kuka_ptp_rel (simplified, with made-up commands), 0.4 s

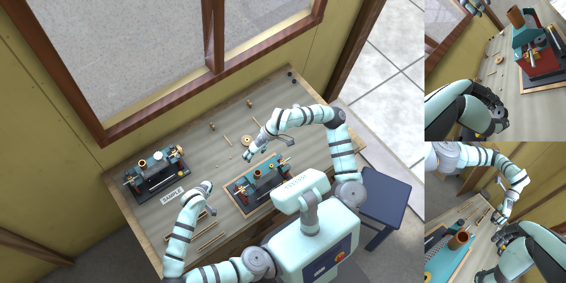R joints 120 54 -49 100 145 -96 26, 462 -3 260, 1 1 -100, 7 100 1, 54, tips 12 6 104, 20 72 105, 5 72 105. L joints 104 103 -59 127 134 -71 21, 469 222 151, 0 1 -100, -62 78 0, 15, tips 13 -25 104, 20 -53 105, 6 -51 105. Torso joints 87. Base. Camera 45 435 1609, 37 -22 -90, -55 -83 -3

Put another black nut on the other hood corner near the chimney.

R: PTP_REL {A1 -7.24, A2 7.86, A3 2.68, A4 -5.77, A5 5.89, A6 -6.78, A7 -11.61}
R: GRIP(53.6)
L: PTP_REL {A1 8.87, A2 -11.51, A3 0.86, A4 1.66, A5 -3.22, A6 -6.25, A7 19.30}
L: GRIP(0.4)
